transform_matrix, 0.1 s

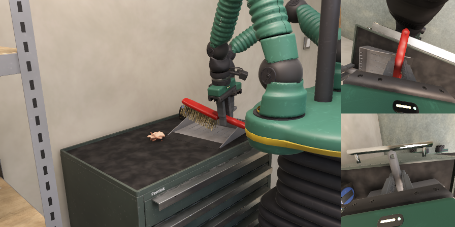R 493 -136 42, 0 -2 -100, -99 -13 0, 22. L 345 63 96, 3 -19 -98, -13 97 -19, 22. Base. Camera -398 1002 474, 71 -65 -28, -68 -73 -4
right matrix: 0.127 -0.992 0.002 0.493 -0.992 -0.127 -0.020 -0.136 0.021 0.000 -1.000 0.042; gripper: 0.022
left matrix: -0.992 -0.126 0.025 0.345 -0.128 0.973 -0.193 0.063 0.000 -0.194 -0.981 0.096; gripper: 0.022
base: 0.000 0.000 0.000

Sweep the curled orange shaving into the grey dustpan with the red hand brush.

right matrix: 0.126 -0.992 0.002 0.493 -0.992 -0.126 -0.021 -0.136 0.021 0.001 -1.000 0.042; gripper: 0.000
left matrix: -0.992 -0.125 0.024 0.339 -0.127 0.979 -0.161 0.107 -0.003 -0.163 -0.987 0.111; gripper: 0.000
